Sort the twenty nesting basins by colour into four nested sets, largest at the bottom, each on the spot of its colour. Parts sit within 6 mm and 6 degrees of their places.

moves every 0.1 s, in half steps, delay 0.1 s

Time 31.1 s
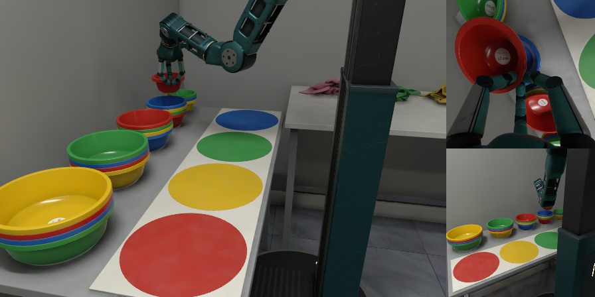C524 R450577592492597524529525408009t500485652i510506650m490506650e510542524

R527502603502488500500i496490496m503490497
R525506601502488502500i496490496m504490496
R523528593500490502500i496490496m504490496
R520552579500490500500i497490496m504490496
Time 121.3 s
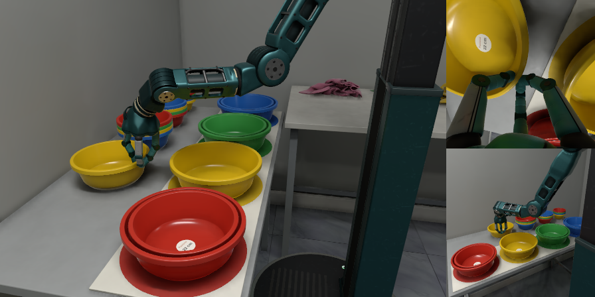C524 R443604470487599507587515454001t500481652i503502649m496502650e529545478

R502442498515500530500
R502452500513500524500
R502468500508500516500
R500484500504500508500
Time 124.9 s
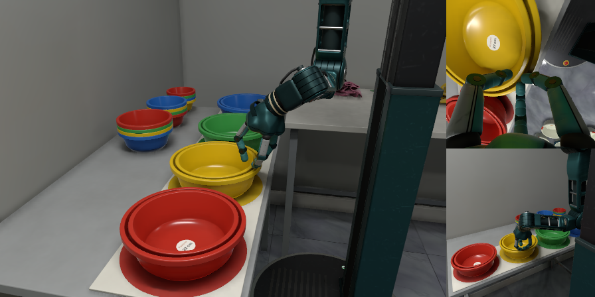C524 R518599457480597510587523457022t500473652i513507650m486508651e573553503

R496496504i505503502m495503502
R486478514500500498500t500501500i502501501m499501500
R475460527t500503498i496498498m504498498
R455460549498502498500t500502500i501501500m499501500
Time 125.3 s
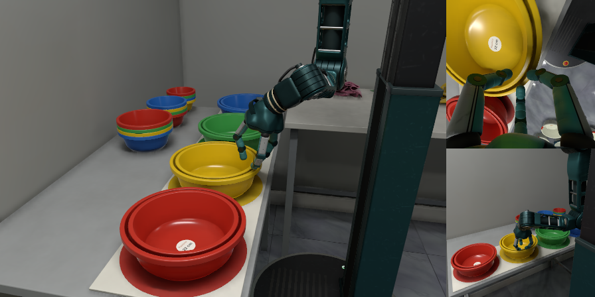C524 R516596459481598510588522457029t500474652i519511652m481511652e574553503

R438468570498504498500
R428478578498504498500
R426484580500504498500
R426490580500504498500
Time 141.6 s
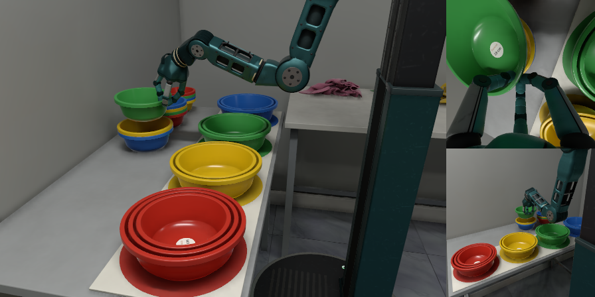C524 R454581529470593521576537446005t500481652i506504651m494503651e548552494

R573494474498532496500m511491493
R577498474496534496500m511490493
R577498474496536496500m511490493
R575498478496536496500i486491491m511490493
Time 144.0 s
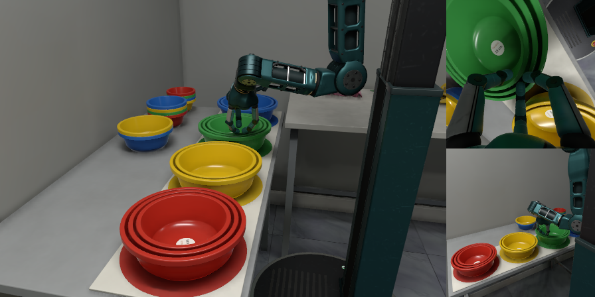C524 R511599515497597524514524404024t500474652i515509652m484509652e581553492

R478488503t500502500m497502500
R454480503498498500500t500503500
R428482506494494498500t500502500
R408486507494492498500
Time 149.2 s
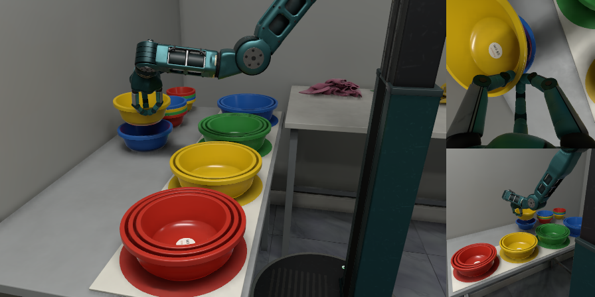C524 R438584520488593535530537412005t500481653i506504652m494503652e517538488

hold
hold
R518488487500494500500
R537478473498488500500
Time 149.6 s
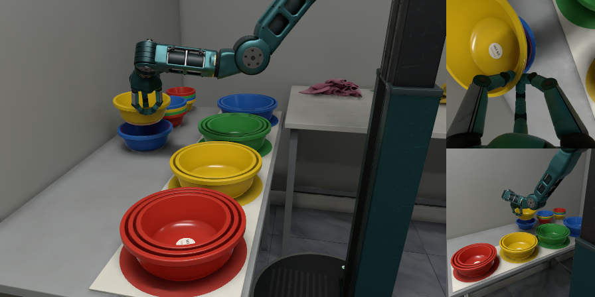C524 R440583519488593535530537412005t500481653i506504652m494503652e518539487

R557480456498484498500
R572484442498482498500
R580490436496478498500
R582494436496478498500
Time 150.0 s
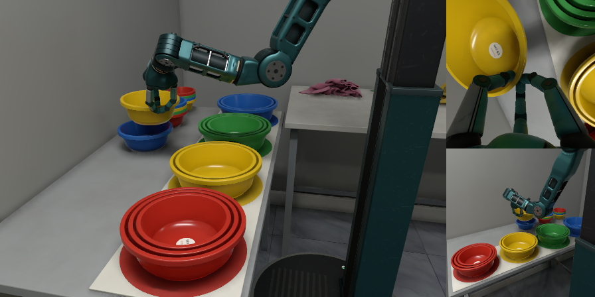C524 R454580507484594531543535417005t500481653i506504652m494503652e535548485

R582496436496478496500
R582496436496478496500
R582498436496476496500
R582500436496476496500
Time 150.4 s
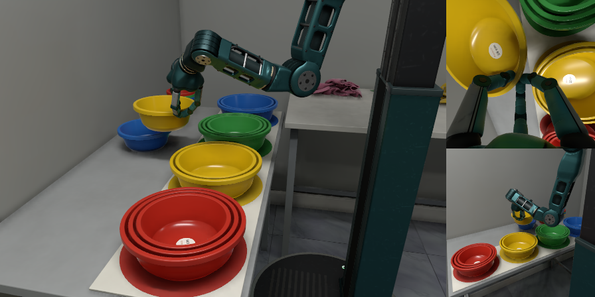C524 R473579492481595525558531425005t500481653i506504652m494503652e552553485

R582502436496478496500
R582502434498478496500
R582500434498476496500
R582500434496476494500
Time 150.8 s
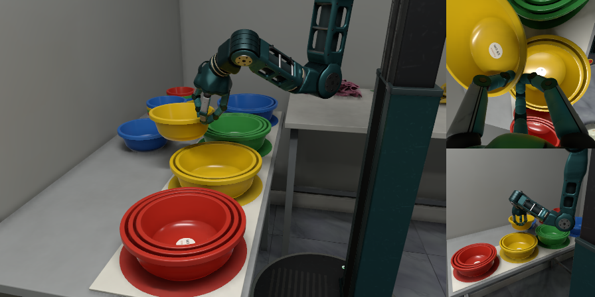C524 R491579478479596519571529436005t500481653i506504652m494503652e566554490

R582502434496478494500
R580504434496480494500
R574516436496484494500
R564532440496486496500
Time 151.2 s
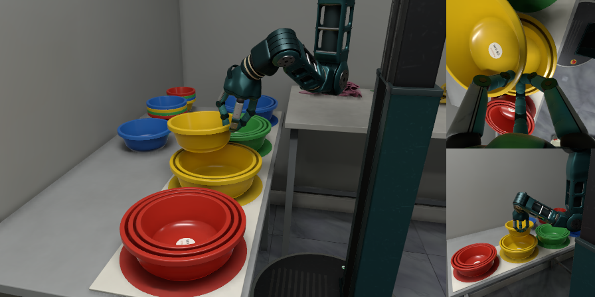C524 R508580464479597514581525447005t500481653i506504652m494503652e571554495

R541556461498490496500
R517570482
R506564494498498498500
R502550498t500510495i488493493m511494493
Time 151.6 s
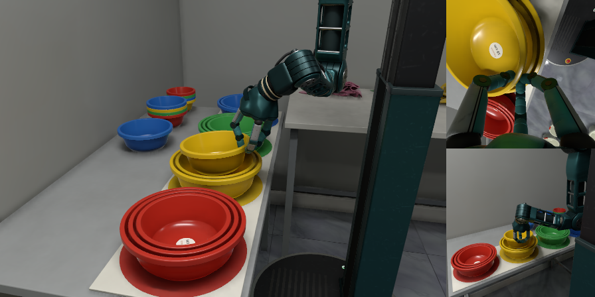C524 R514593458481597512584523450005t500481653i506504652m494503652e572554499

R500534500t500504499i496498498m504498498
R500522500t500499500i501500500m499500500
R500512500t500499500
Rt500499499i501501499m499501499
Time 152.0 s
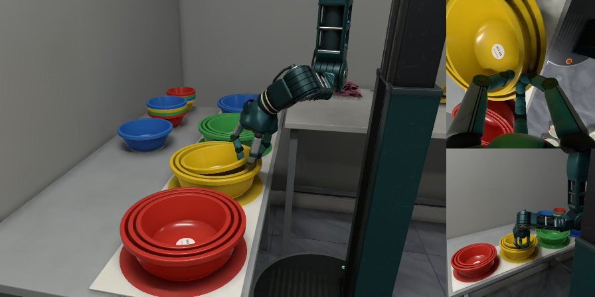C524 R514599458481597512584523450009t500478653i508504652m493504652e572554500

R500500500t500498499i502501499m498501499
Rt500495499i506504500m494504500
Rt500495500i511506501m489506501
Rt500498500
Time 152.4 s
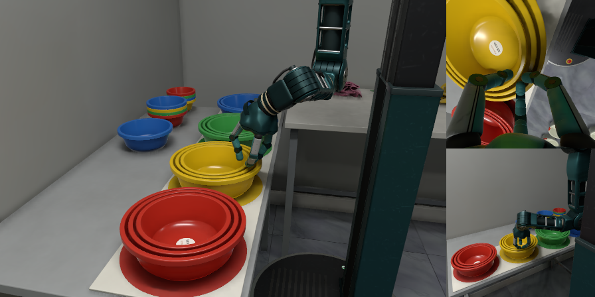C524 R514599458480597511584523450017t500475652i511506652m489506651e572554500

R498498502i507504501m493504501
R484490516t500502500
R467484537498500498500t500503500i502501500m498501500
R452486557
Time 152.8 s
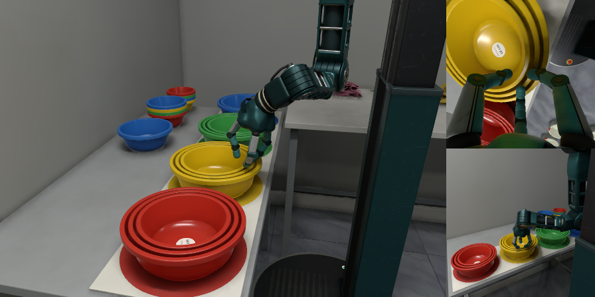C524 R511597462481598511584521450030t500475653i520511653m481511653e574553501

R440488572498500498500
R434492578498500496500
R430494578
R430496578500500498500
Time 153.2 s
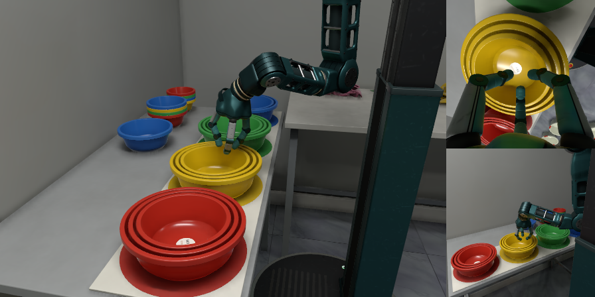C524 R497595478484598509585518450030t500477653i520512653m480511652e577554496

R430498580500500498500
R430500580500500498500
R430500580498502498500
R430500580498502498500
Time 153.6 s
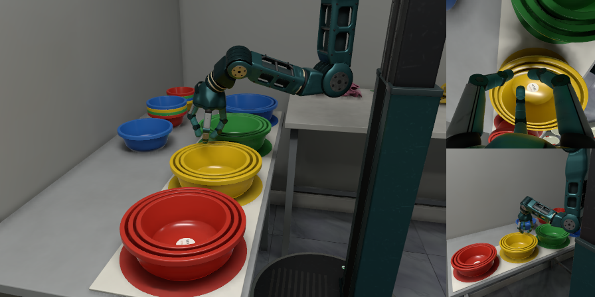C524 R482595496487599507585515449030t500477653i520512653m480511652e568554491

R428500580500500498500
R430502578500500498500
R430504578500500496500
R430506578500500496500
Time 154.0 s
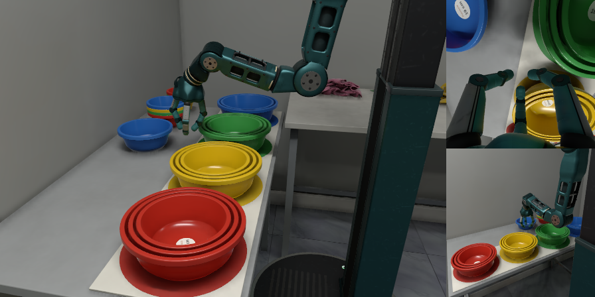C524 R466596513490599506585511449030t500477653i520512653m480511652e551553493

R434508576498500498500
R444510566
R455512551500500498500
R471514533
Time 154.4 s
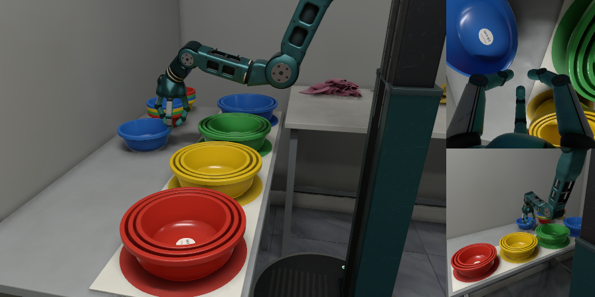C524 R454598528493600504585509449030t500477653i520512653m480511652e537548499

R483514520
R492510508
hold
hold
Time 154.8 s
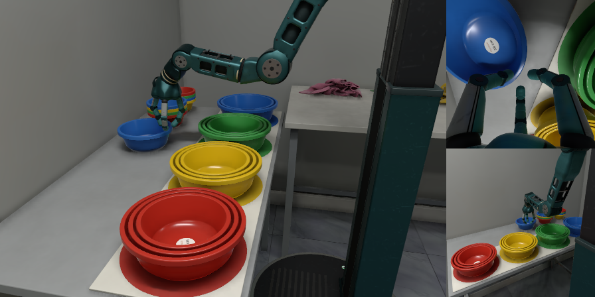C524 R451600531493600505585509449030t500477653i520512653m480511652e534547500

R500514498
R500528498t500503500i497498500m502499500
R500532500t500505500i495497500m504498500
R500528500t500505500m504498500
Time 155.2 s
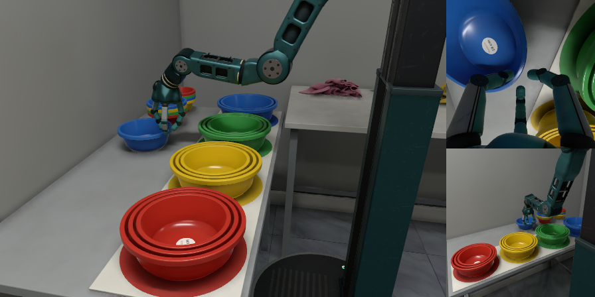C524 R451605530493600505585509449025t500479653i518510653m482511652e534547500

R500518500t500505500i495497500m504497500
R500510500t500499500i495497500m504497500
Rt500498500i495497500m504497500
Ri495497500m505497500
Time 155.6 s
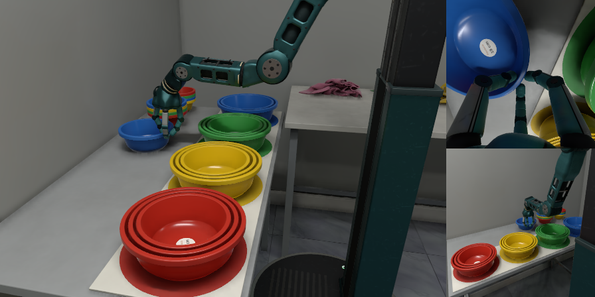C524 R451608531493600505585509449016t500481653i512507653m487508653e534547500

Ri500500499m505497500
Rm505497500
Rm503498500
Rt500505498i493496497m505497496
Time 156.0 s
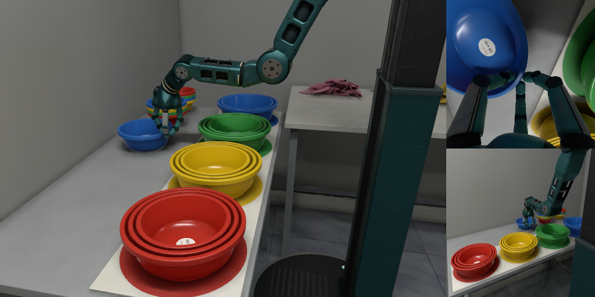C524 R451608531492600505585509449013t500480653i512507652m491505653e534547500

Rt500509496i489493495m508495494
Rt500507497i491495497m506497496
Rt500508497m506496496
Rt500509496i493496496m507495495
Rt500510496i492495495m508495495
Ri492495495m508495495
R500498500500500502500m507495496
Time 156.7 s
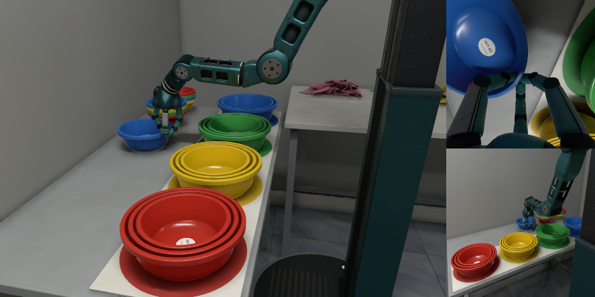C524 R451608531493600505585509449006t500482652i507504651m493504651e534547500

R502486500504500508500m507495496
R502474500510500516500m507494496
R502466498513500522500m507494496
R502462498515500524500i493495495m506494496
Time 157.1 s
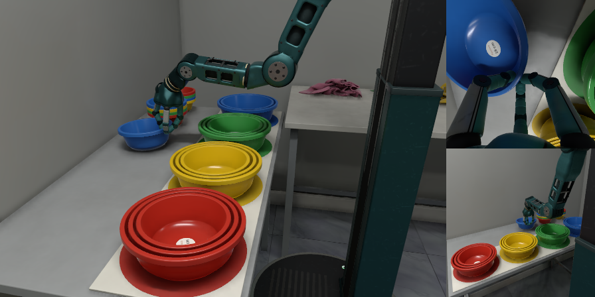C524 R451603531482598511584521450006t500481653i507504651m493504651e540550498

R504462498515500524500i493495496m506494496
R502464498513500522500t500511495i493494496m506494496
R500472498506500514500t500513494i491493495m508493495
R500480500t500514493i489492493m509492494
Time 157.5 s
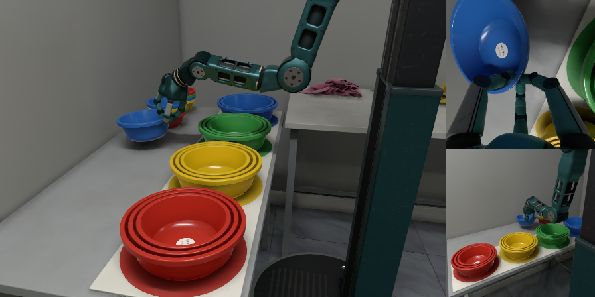C524 R451595530468593519579537452006t500481653i506504651m493504651e548552495

R500490502i489492492m510491493
R500496500t500514493i489492492m509491493
Ri489491492m509491493
Ri490491493m509491494
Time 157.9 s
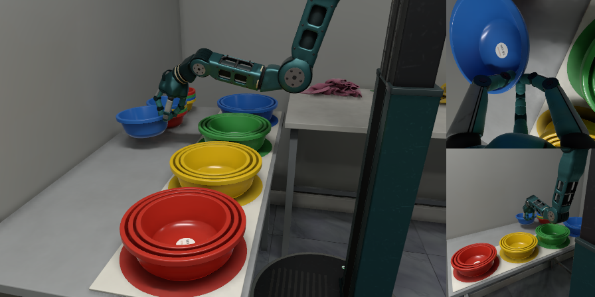C524 R451594531468593519579537452005t500481653i506503650m493504651e548552495

R500496500i490491493m508491494
R504476502500502500500i490491493m508491494
R510450506500504500500i490491493m508490494
R528434517500508500500i490491493m508490494
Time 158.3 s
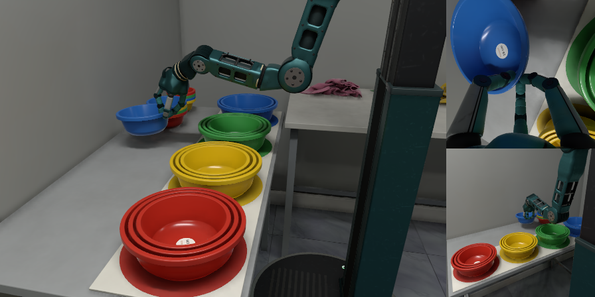C524 R452588531468593519579537451006t500481653i506503650m493504651e548552495

R551432531500514500500t500515492i490491492m508490494
R573446542500518500500i490491492m507490494
R585464552500522500500i490491492m507490494
R590482555500526498500t500514493i490491492m507490494
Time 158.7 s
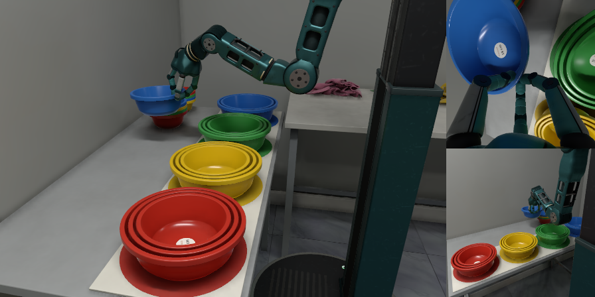C524 R467576540470593523572537441005t500482652i506503650m493504651e554553495

R590492557500530498500i490491492m507490494
R590498557500530498500i490491493m507490494
R590500559502530498500i490491493m507490495
R590502561502532498500i490491493m506490495
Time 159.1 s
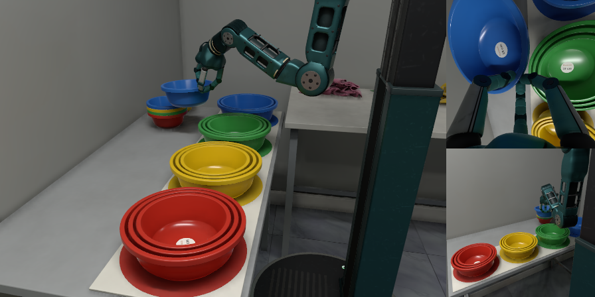C524 R487575553477593528557536426005t500482652i506504650m493504651e563554493

R590500561500532498500i490490493m506490495
R588500562500530498500i490490493m506490495
R586502564500530498500i491490493m506489495
R584502566502528500500i491490493m506489495
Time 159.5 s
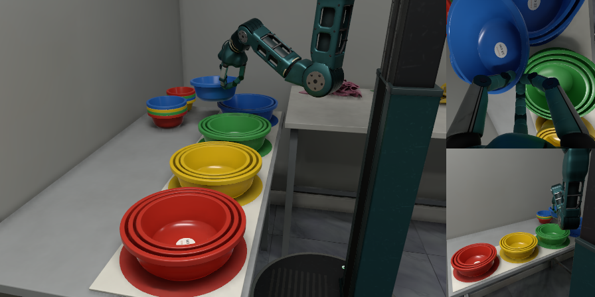C524 R506576567485594532539535415006t500482652i506504650m493504651e566554492

R584506566502526500500i491490493m506489495
R580526560500524498500t500515492i491490492m506489494
R570548554500520498500i491490492m506489494
R547566539502512498500i491490493m506489495
